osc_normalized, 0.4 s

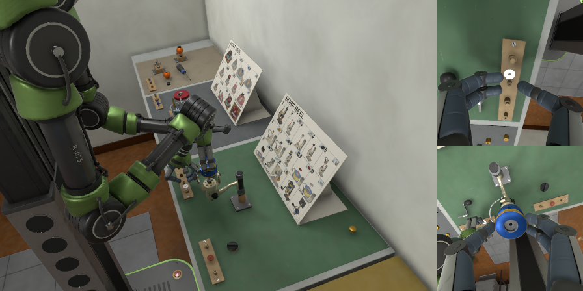R 362 -10 1035, 0 -1 -100, -21 -98 1, 49, tips 0 -33 145, 12 33 147, -12 33 147. L 288 155 820, -1 -1 -100, -100 -1 1, 21, tips 0 19 130, 12 -18 130, -12 -19 131. Base. Camera 217 -796 1725, 18 76 -62, 94 -31 -10

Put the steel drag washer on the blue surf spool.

[-0.002, 0.008, -0.005, 0.005, 0.008, -0.001, 0.46, 0.000, 0.000, 0.000, 0.000, 0.000, 0.000, 0.000, 0.000, 0.000, 0.002, 0.001, -0.001, 0.000, 0.000, 0.000, 0.67, 0.000, 0.000, 0.000, 0.000, 0.000, 0.000, 0.000, 0.000, 0.000, 0.000, 0.000, 0.000]
